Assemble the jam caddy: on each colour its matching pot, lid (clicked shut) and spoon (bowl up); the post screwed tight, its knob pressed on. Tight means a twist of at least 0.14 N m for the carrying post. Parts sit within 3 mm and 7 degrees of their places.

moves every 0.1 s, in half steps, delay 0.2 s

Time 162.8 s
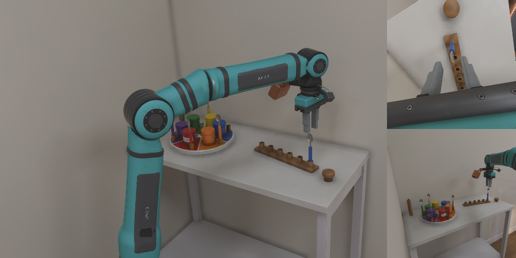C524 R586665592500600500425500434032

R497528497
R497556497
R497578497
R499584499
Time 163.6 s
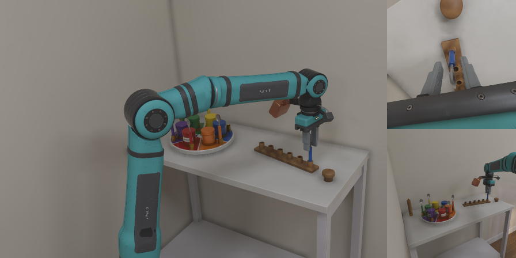C524 R586685592500600500425500434032

hold
hold
R497496497500500500468
hold
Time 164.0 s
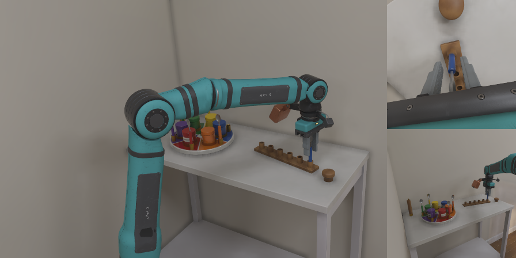C524 R586687592500600500425500434032

hold
hold
hold
hold
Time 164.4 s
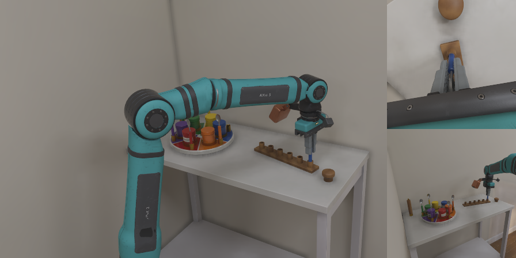C524 R586687592500600500425500434010

R499482499
R499468499
R499450499
R495442503
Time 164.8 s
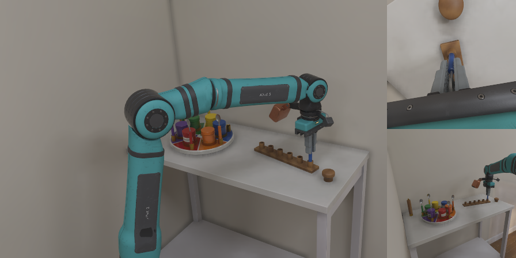C524 R586685592500600500425500434010

R476440524500496500500
R456450549500488500500
R437466573500476500500
R428482586501464501500
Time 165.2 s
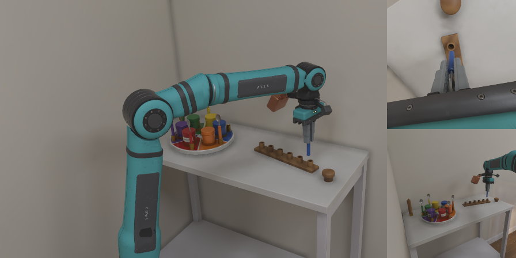C524 R583674596500600500427500431010

R422492589501458501500
R424494589501456502500
R424496589501456502500
R425496588501454502500
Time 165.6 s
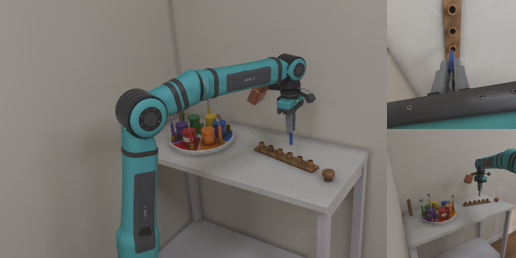C524 R571672611500600500443500418010

R425496588501454502500
R425496588502456499500
R425496588502456499500
R425496587501456502500
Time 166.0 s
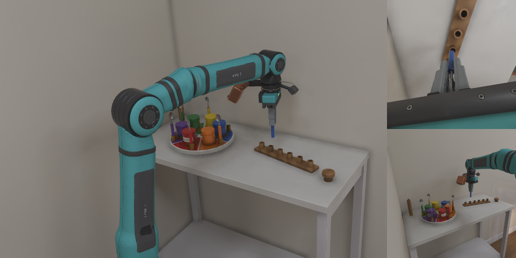C524 R556672630500600499473500404010

R426496587500454502500
R426498586500456502500
R424496586502456500500
R424496588502456500500
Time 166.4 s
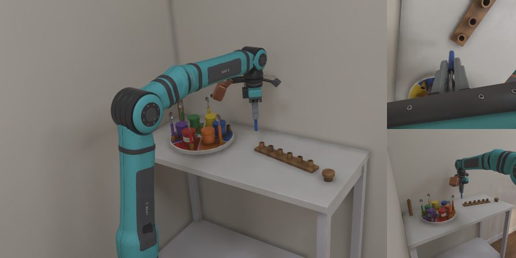C524 R544672644500600499499499400010

R424496589502456500500
R424498589500458502500
R428500584500466502500
R437506573502476501500
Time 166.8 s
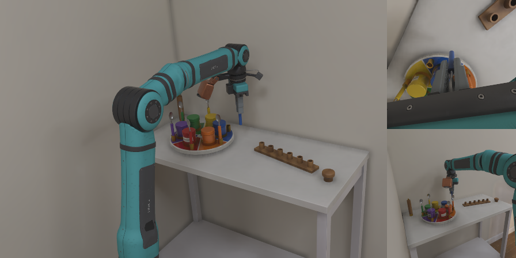C524 R528672663500600499530499405010

R456514550502488501500
R477518525
R490512509
hold
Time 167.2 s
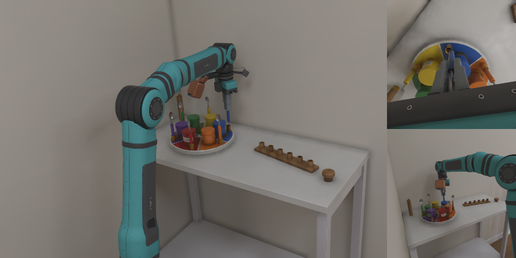C524 R519674674500600500540499408010

hold
hold
R499506497
R501514498
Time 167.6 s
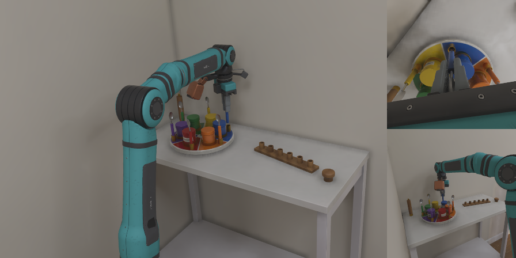C524 R519675674500600500540500408010

R501518498
R501516498
R499518497
R499524497
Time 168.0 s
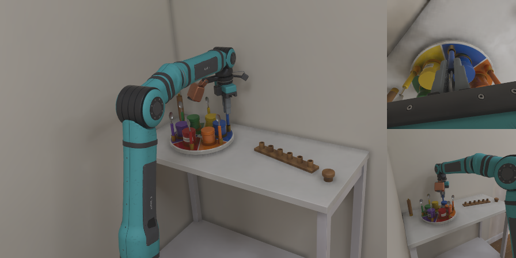C524 R519679675500600500540500408010

R499528497
R499528497
R496518498
hold
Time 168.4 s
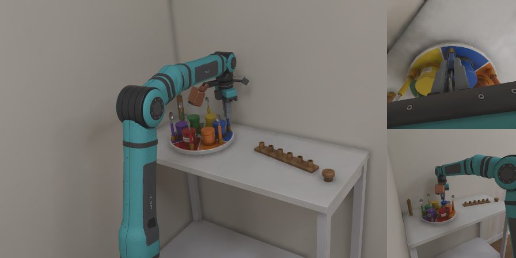C524 R519684674500600500540500408010

hold
R499500497
hold
R499500497502500501518
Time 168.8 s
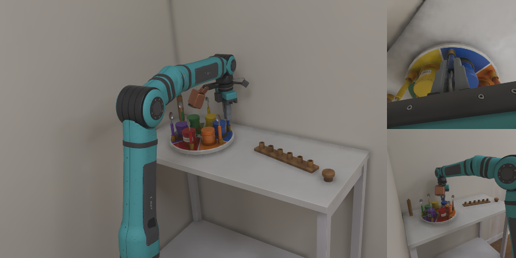C524 R519685674500600500540500408010

hold
hold
hold
R498494499
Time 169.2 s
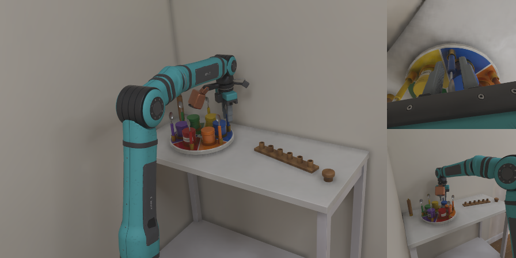C524 R519685674500600501540501408028

R498484499
R498466499
R499436497
R499410497
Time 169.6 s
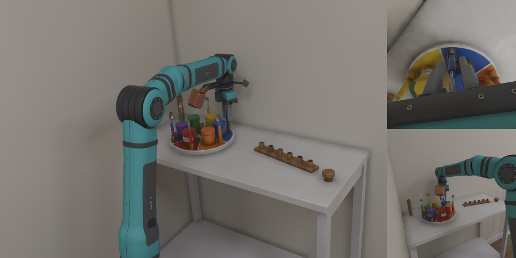C524 R519684675500600501540501408028

R496400498
R489408504501498498500
R471430522503490493500
R452452540506482487500
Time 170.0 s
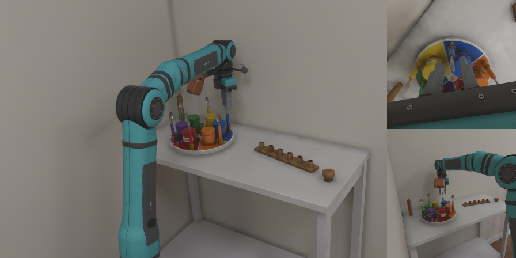C524 R519668675500600501540501408028

R435474554508476482500
R433488558511472479518
R433496559514468478500
R434498558517466480500
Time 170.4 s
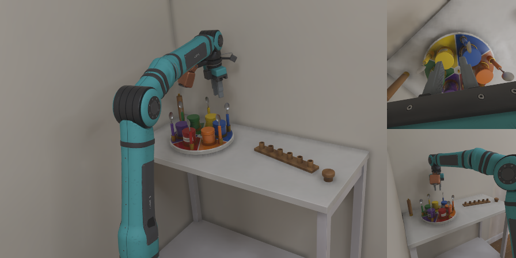C524 R509661684510599506553500415041

R433498558519466479500
R430498560519466479500
R430498561520466480500
R431498562520466483500
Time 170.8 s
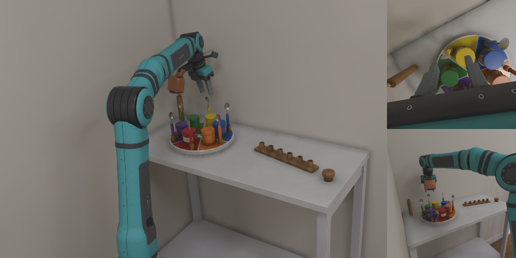C524 R497661695520596520570500428046

R431498561522468485500
R430496560523468487500
R428496561525466487500
R429496559523468487500
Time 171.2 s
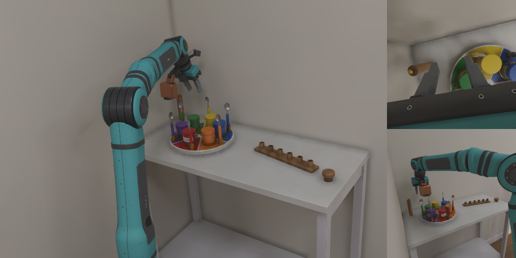C524 R484661707524590537583500445046

R431502556520472491500
R436508551517478494500
R453514537512486497500
R472516521
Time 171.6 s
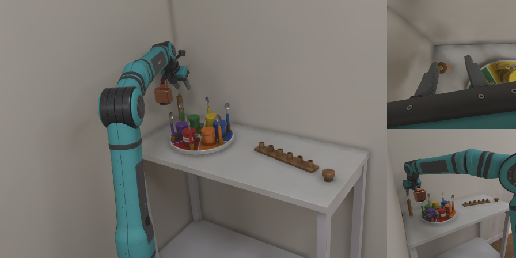C524 R471662718522583552592500461046

hold
R498504501
R499498498
hold
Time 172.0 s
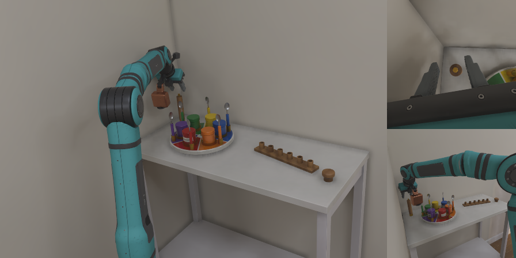C524 R468664721521581555593500463046

hold
R500510496
R502524495
R502546495
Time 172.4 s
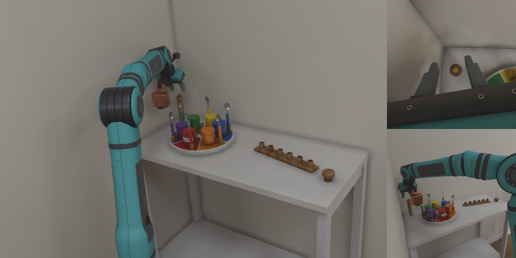C524 R468665721521581555593500463046

R502562495
R500570496
R499562496
R499544496
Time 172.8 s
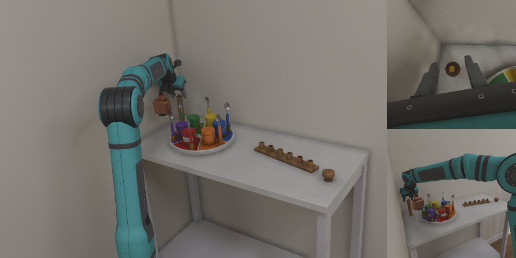C524 R468674721521581555593500463046

R499528496
hold
hold
R499498498
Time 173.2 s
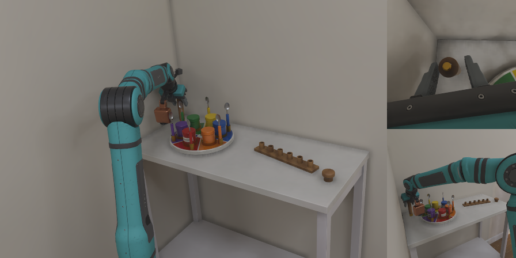C524 R468682721521581555593500463046

R499498498500500500467
hold
hold
hold
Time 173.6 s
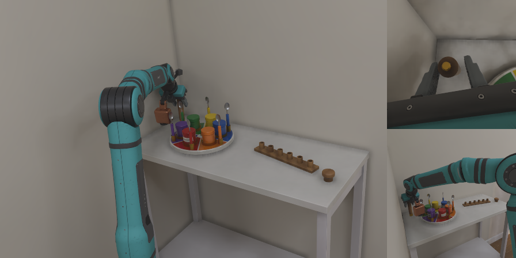C524 R468682721521581555593500463034

hold
hold
hold
hold
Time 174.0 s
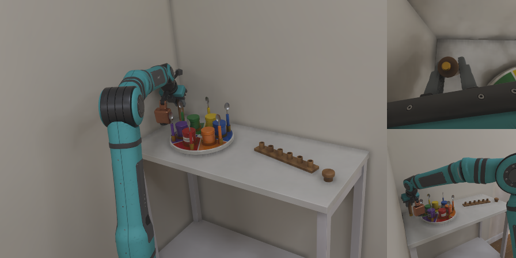C524 R468682721521581555593500463025

R499484498
R499466498
R500434496
R503406490502504499500
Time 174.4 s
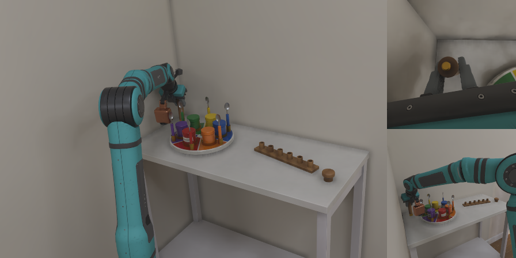C524 R468681721521581555593500464025

R507386480502506499500
R512380471502508499500
R517384458500510500500
R524392444500512500500
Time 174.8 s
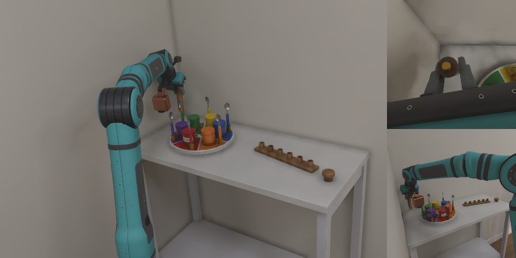C524 R469664718523581554592500461025

R533406426499512498500
R538422411501510497500
R544444400500510500500
R548464392500510500500
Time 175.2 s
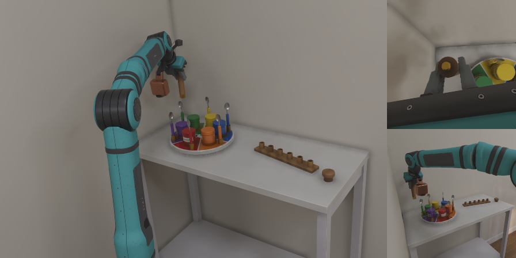C524 R474646708526581552589500455025

R549488388500512500500
R548510389500512500500
R543538399500512500500
R538564412499510498500
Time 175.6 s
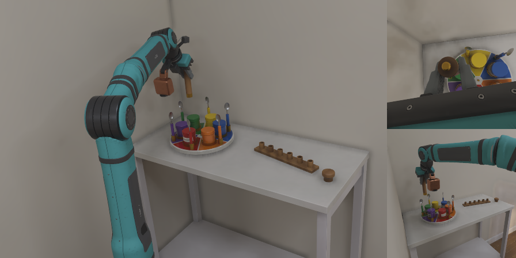C524 R483640688530581551586500449025

R529590433499510498500
R519604452498510501500
R510602472498508501500
R506588484498506501500
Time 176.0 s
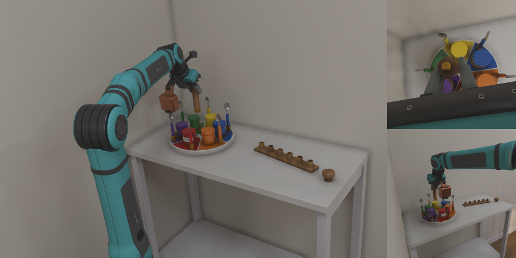C524 R491656672534580549582500443025

R501562492
R501538494
R499516496
hold
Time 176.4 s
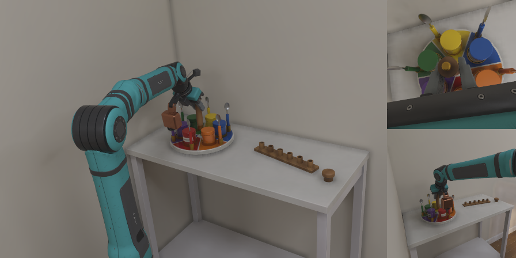C524 R492670670535581547581500441025

R498498497
hold
hold
R499504498
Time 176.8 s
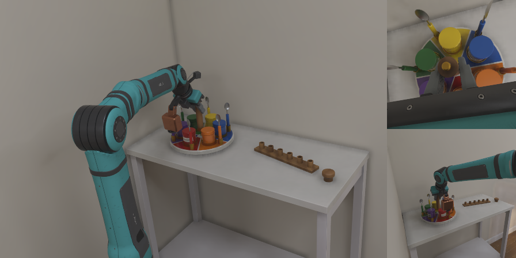C524 R491671670535581547581500441025

R500510500
R500514500
R499514498501500502500
R498516497
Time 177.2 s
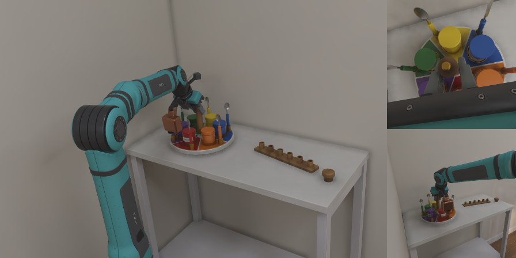C524 R492673670535581547581500441025

R498516497
R499512498
hold
hold
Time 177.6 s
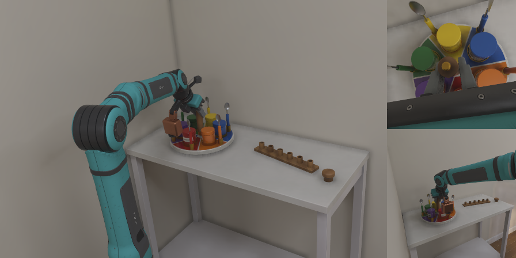C524 R492676670534581547581500441025

R499498498500500500513
R499496498
R499496498498500504500
R498496497493500508500
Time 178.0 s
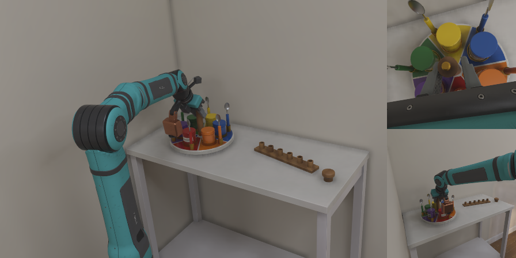C524 R491676670535581547581500441038

R498498497485500511500
R498500497479500515500
R498500497473500520500
R496498495469500522500
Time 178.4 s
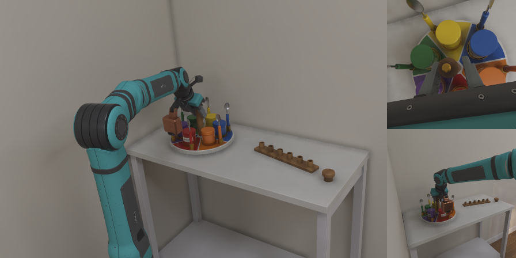C524 R491676670530585542581501441038

R496498495468500521500
R498498494468500521500
R498500494469500523500
R498500494469500523500
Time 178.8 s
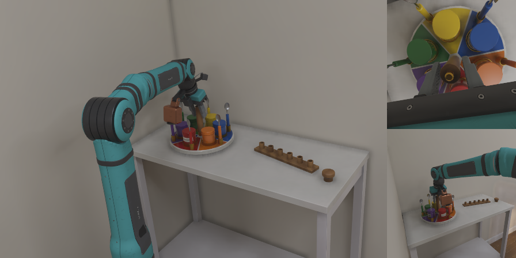C524 R491676670518595525580500441038

R496498495473500520500
R496498495476500515500
R496498495484500512500
R499498496490500507500
